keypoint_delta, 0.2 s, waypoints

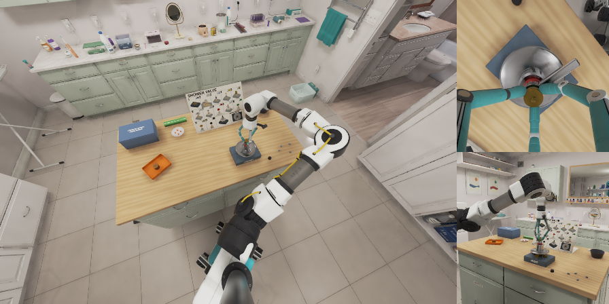R 116 785 568, 0 100 0, -80 0 -59, 22, tips 0 -17 198, 16 7 199, -14 11 199. Base. Head -59 58. Camera 1838, 0 85 52, 100 0 0

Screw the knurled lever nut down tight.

R500499500489501489511501510t500519493i468487486m527480487 B500500500
